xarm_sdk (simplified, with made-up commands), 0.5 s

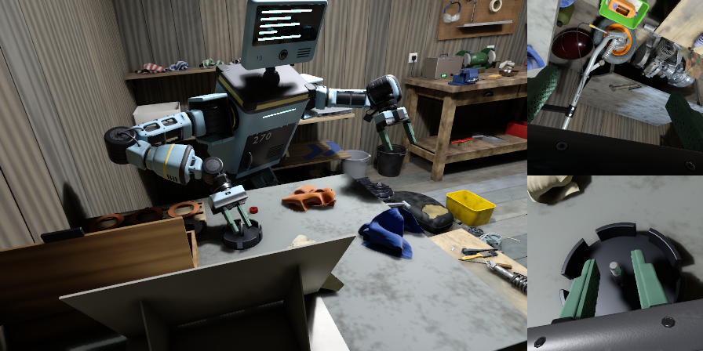R 452 -396 39, 79 -6 -61, -8 -100 0, 33. L 588 195 173, 52 -8 -85, 14 99 -1, 110. Base. Camera 1129 -789 558, -74 53 -42, 61 79 -7
right.set_servo_cartesian([451.7, -396.1, 38.6, 180.0, -52.2, -4.6])
right.set_gripper_position(258)
left.set_servo_cartesian([588.2, 194.8, 173.2, -179.6, 31.5, 172.3])
left.set_gripper_position(850)
base.move(0.0, 0.0, 0.0)

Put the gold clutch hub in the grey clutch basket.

right.set_servo_cartesian([450.8, -397.4, 55.0, 179.5, -49.9, -4.3])
right.set_gripper_position(342)
left.set_servo_cartesian([588.2, 194.6, 173.0, -179.6, 31.5, 172.3])
base.move(-0.2, -0.1, 0.0)
